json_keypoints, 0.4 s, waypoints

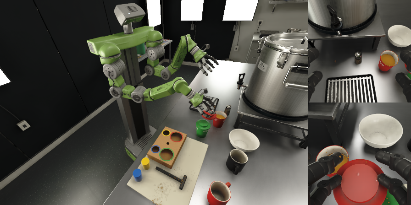R 672 60 171, 73 32 -60, 40 -92 0, 43, tips 18 -30 147, 18 30 147, -18 34 147, -18 -34 147. L 543 261 338, 78 11 -61, 14 -99 1, 110, tips 18 63 147, 18 -63 147, -18 -63 147, -18 63 147. Base. Camera 913 -609 751, -60 53 -60, 70 71 -8
{"right": {"points": [584.6, 21.8, 243.9, 659.8, 88.8, 171.4, 685.0, 30.8, 171.5], "thumb": [18.4, -29.5, 146.8], "index": [18.4, 29.7, 146.7], "middle": [-18.4, 33.5, 147.3], "ring": [-18.4, -34.1, 147.3]}, "left": {"points": [449.1, 247.8, 412.0, 552.4, 196.8, 338.8, 533.6, 325.4, 338.1], "thumb": [18.4, 62.8, 146.6], "index": [18.4, -63.2, 146.7], "middle": [-18.4, -63.2, 146.7], "ring": [-18.4, 62.9, 147.0]}, "base": [0.0, 0.0, 0.000]}

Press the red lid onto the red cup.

{"right": {"points": [580.7, 70.4, 223.3, 653.4, 140.2, 150.6, 680.8, 82.6, 150.8], "thumb": [18.4, -29.8, 146.8], "index": [18.4, 30.1, 146.8], "middle": [-18.4, 17.5, 143.3], "ring": [-18.4, -17.0, 143.3]}, "left": {"points": [449.2, 248.2, 412.0, 552.5, 197.0, 338.8, 533.7, 326.0, 338.1], "thumb": [18.4, 63.0, 146.5], "index": [18.4, -63.5, 146.3], "middle": [-18.4, -63.5, 146.3], "ring": [-18.4, 63.3, 147.0]}, "base": [0.0, 0.1, 0.000]}
